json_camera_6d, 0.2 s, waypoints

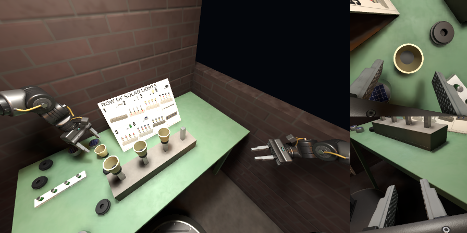R 391 182 613, -95 19 26, 2 -76 64, 35. L -416 134 634, 33 71 62, -22 70 -68, 74. Base. Camera 662, 0 -70 -71
{"right": {"position": [0.391, 0.182, 0.613], "rotation": [-0.321, -0.616, -0.719, 0.024, -0.764, 0.644], "gripper": 0.035}, "left": {"position": [-0.416, 0.134, 0.634], "rotation": [0.919, -0.089, -0.383, -0.218, 0.695, -0.685], "gripper": 0.074}, "base": [0.000, 0.000, 0.000]}

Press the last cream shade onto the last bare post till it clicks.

{"right": {"position": [0.391, 0.182, 0.613], "rotation": [-0.321, -0.617, -0.719, 0.024, -0.764, 0.645], "gripper": 0.035}, "left": {"position": [-0.406, 0.154, 0.651], "rotation": [0.919, -0.093, -0.383, -0.218, 0.690, -0.690], "gripper": 0.074}, "base": [0.000, 0.000, 0.000]}
